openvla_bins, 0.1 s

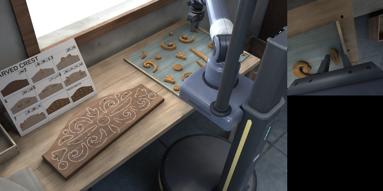R 324 -426 2016, 0 72 69, 73 -48 50, 36. Base. Camera 1136, 0 -71 -70

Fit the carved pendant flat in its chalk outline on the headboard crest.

128 128 128 129 127 129 1 128 128 128
